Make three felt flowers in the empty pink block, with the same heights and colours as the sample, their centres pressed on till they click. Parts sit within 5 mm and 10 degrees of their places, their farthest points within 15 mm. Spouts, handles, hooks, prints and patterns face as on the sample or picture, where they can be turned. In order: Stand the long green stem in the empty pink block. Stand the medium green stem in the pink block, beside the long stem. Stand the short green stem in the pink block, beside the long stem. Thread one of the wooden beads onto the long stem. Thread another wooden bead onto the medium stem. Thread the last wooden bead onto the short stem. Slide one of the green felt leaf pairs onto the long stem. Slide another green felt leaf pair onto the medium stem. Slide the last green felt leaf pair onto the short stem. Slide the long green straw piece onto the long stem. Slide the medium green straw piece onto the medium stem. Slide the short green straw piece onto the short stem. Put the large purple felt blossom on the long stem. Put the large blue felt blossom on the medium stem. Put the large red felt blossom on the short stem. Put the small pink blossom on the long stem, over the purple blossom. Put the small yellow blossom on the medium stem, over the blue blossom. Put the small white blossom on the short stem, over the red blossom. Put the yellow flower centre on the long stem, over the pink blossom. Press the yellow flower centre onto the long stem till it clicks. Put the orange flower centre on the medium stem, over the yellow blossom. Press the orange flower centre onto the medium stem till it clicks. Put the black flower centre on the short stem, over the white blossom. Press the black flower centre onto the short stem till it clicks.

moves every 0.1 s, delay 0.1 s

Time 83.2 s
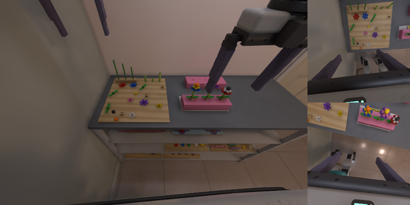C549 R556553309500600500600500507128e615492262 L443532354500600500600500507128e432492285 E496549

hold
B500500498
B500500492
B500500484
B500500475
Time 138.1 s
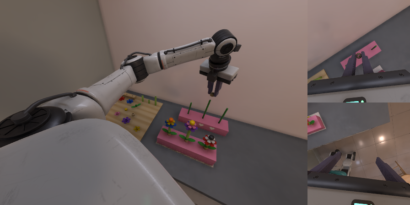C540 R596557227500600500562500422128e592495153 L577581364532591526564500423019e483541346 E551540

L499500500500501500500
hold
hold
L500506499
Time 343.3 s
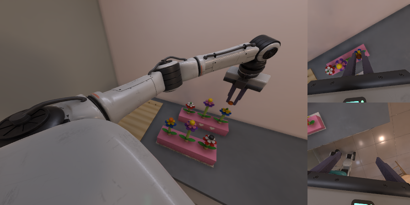C540 R596556227500600500562500422128e592495153 L597587354521596520570500428019e511540330 E551540

L500506501
L501513501
L501516501
L501516500
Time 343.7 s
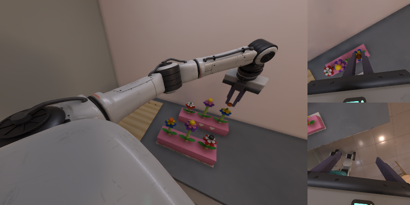C540 R596556227500600500562500422128e592495153 L598590354520596519570500428019e511541330 E551540

L500513500
L500509500
L499507500
L499507500e498500502
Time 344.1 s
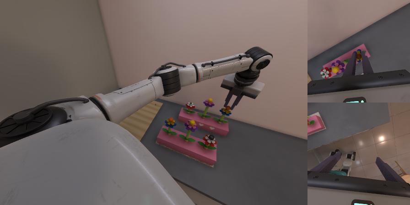C540 R596556227500600500562500422128e592495153 L598595354521596519570500428019e511544330 E551540

hold
hold
hold
hold
L500502500500500500510
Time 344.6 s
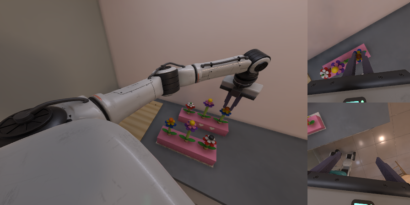C540 R596557227500600500562500422128e592495153 L598597355521596520570500428019e510545331 E551540

L500502500500500500507
hold
hold
L501496500
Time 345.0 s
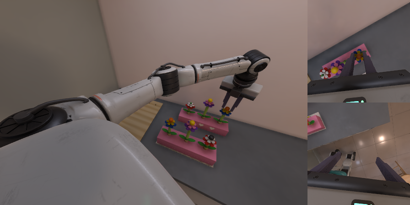C540 R596557227500600500562500422128e592495153 L597597354521596520570500428029e510545331 E551540

L501488500
L501486500
L502490501
hold
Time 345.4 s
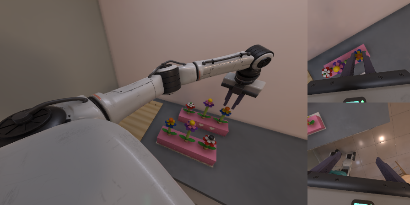C540 R596557227500600500562500422128e592495153 L598593355521596520570500428026e511543330 E551540

hold
L500500500
L500500500500500500474
hold
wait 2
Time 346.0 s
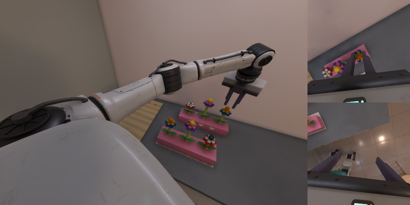C540 R596557227500600500562500422128e592495153 L598592355521596520570500428018e511542330 E551540

hold
hold
L500502500
L500507500
L500511501
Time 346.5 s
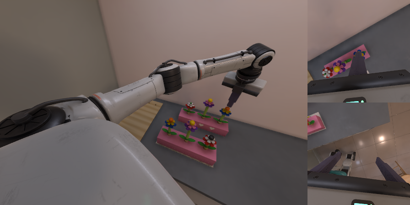C540 R596557227500600500562500422128e592495153 L598593355521596520570500428000e511542330 E551540

L499512502499500501500
L498515502499500502500
L498520502499499503500
L498525503499499503500
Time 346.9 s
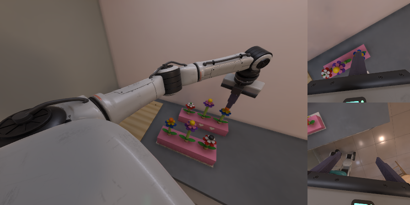C540 R596557228500600500562500422128e592495153 L599595355521596519570500428000e512543330 E551540

L497529503498500503500
L496532503498500504500
L496534503
hold
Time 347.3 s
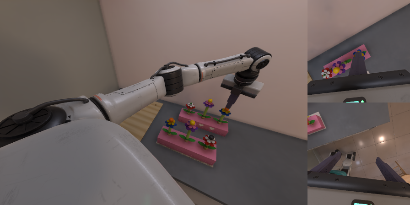C540 R597557228500600501562500422128e593495154 L599595356520596519570500428000e514543329 E551540

hold
L497527503
L498520502
L500512500
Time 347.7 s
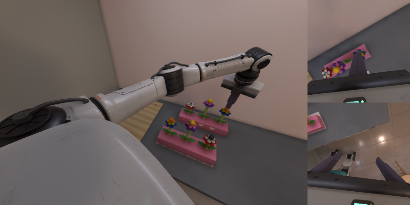C540 R596557228500600500562500422128e593495154 L599595356519596519570500428000e514543329 E551540

L500504499
L501501499
L500498499
L496493496
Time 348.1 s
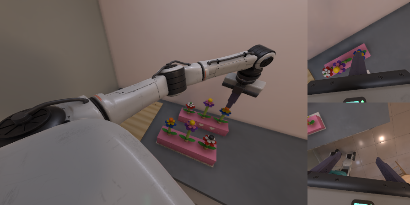C540 R596557227500600500562500422128e592495153 L598594355517597518570501429000e515542327 E551540

L491488493500499500533
L481481491500498500500
L469477491500496500500e471496525
L457478495499495500500
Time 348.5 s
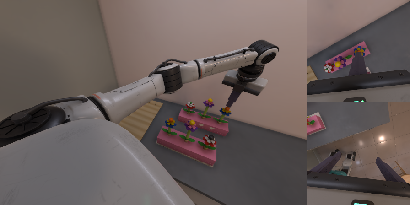C540 R596557227500600500562500422128e591495153 L594589352516597519571501430004e510542331 E551540

L449483500499494501500
L446489504499493501500
L445494507499492501500e453499522
L445498509499492501500e451496519
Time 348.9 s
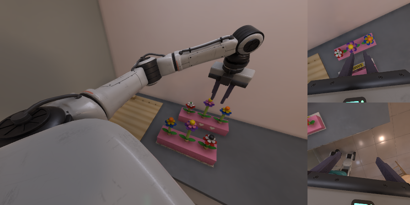C540 R596556227500600500562500422128e591494153 L573581352515597520577501436033e493541343 E551540

L444501509499492501500e450500515
L444505509498491501500
L445506510498490501500
L445508510499490501500
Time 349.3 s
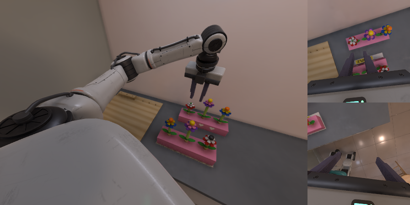C540 R596557227500600500562500422128e592495153 L550582356513597521584501446033e471542349 E551540

L445509510499490501500
L446510509499490501500
L446511509499489501500
L446512508499489501500
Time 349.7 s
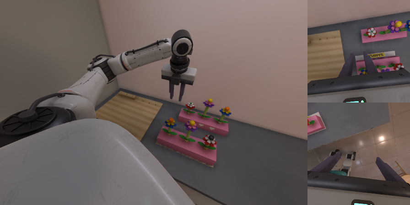C540 R596557227500600500562500422128e592495153 L526585360509597522591500459033e449544350 E551540

L447513508499490501500
L447514507499489500500
L447514506499489500500
L446514505499489501500
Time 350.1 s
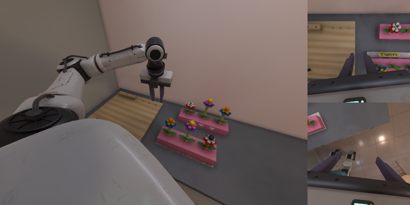C540 R596557227500600500562500422128e592495153 L502591363506597522597500475033e426542343 E551540

L447515505499490501500
L447516505500490500500
L447516504500489500500
L447516503499489500500e469484464
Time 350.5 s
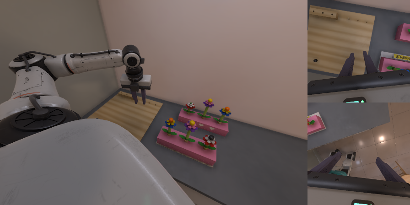C540 R596557227500600500562500422128e592495152 L479598366502597522600500490033e406535330 E551540

L448517503499490500500e474487465
L448517504500491500500
L447517503500491501500
L447518502499491501500
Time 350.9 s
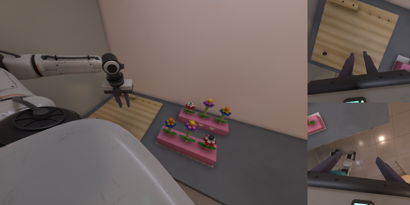C540 R596557227500600500562500422128e592495153 L456605367499598522600499506033e393528314 E551540

L448518503499491500500
L449519502500492500500e491495476
L449520502500493500500e492498478
L450520502500493500500e494499482
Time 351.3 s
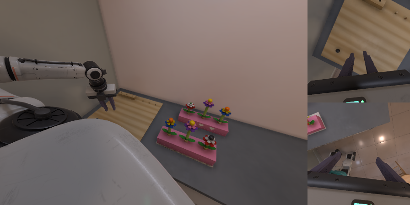C540 R596557227500600500562500422128e592495153 L433613368496598520598500519033e388524302 E551540

L452520503500494501500e496499488
L460519503500495501500e497502493
L468517502500496500500
L480514501
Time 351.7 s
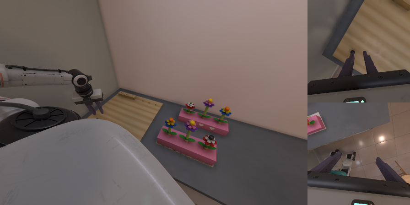C540 R596557227500600500562500422128e592495153 L413622369494598519596500528033e386524296 E551540

L489510500
L496506500500499501500
hold
hold
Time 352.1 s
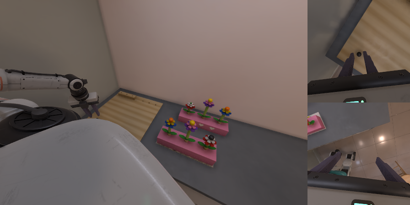C540 R596557227500600500562500422128e592495153 L407626370494598519595500530033e386525295 E551540

hold
L500506501
L500513501501500500500
L500516501
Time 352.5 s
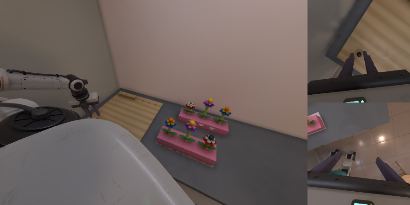C540 R596557227500600500562500422128e592495153 L407627370494598519595500530033e386525296 E551540

L500516500
L500512500
L500508500
hold
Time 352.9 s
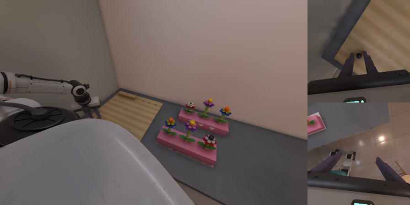C540 R596557227500600500562500422128e592495153 L407634370494598520595500530033e386526299 E551540

L500501500
hold
L500500500500500500467
hold
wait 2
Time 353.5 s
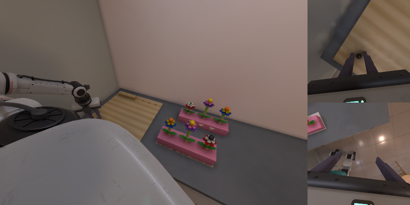C540 R596557227500600500562500422128e592495153 L407635370494598520595500530033e387527299 E551540

hold
hold
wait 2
L500494500
L502487500500501500500
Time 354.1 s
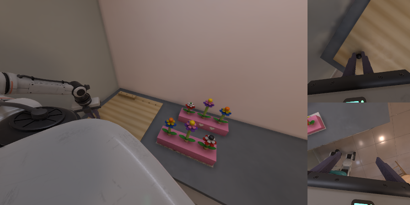C540 R596557227500600500562500422128e592495153 L407635370494598520595500530019e387527299 E551540

L512482500500502500500
L524479500500503500500
L535477501500504500500e502498504
L544476502500505500500e503502509
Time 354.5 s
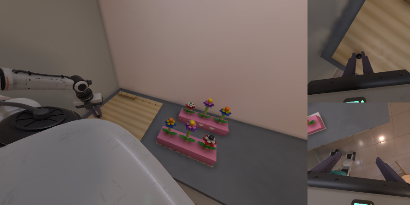C540 R596557227500600500562500422128e592495153 L414626370494598521596500527019e387524298 E551540

L549478502500507500500e505504515
L550480501499508500500
L550481501500508499500
L550482501500508499500
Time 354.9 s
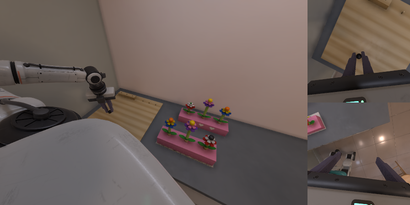C540 R596557227500600500562500422128e592495153 L435617371496598521599500517019e389526304 E551540

L551483502500509500500
L552484502500509500500
L551484502500509499500
L551484501500510499500
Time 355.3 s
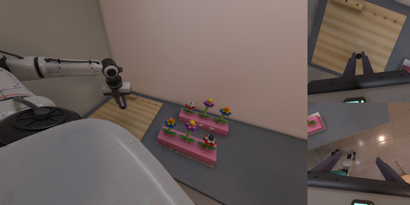C540 R596557227500600500562500422128e592495153 L457609371499598521600500504019e395529316 E551540

L552485501500511500500
L552486502500511500500
L552486502500510500500
L552486502500510500500
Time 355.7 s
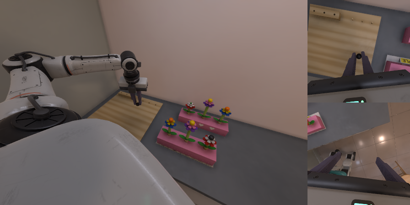C540 R596557227500600500562500422128e592495153 L480603372502598521599500488019e406536330 E551540

L552487501500510500500
L552487501500510499500
L552487502501510499500e543509521
L552488502501510500500e548505519
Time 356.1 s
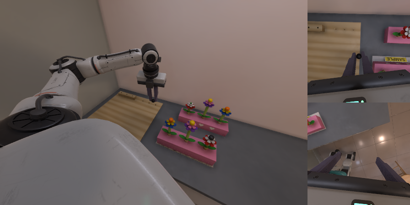C540 R596557227500600500562500422128e592495153 L503597372506598520596500473019e424543342 E551540

L553489502501509500500e548504515
L553490501500508499500e550502512
L553492501500508499500
L552491502501508500500
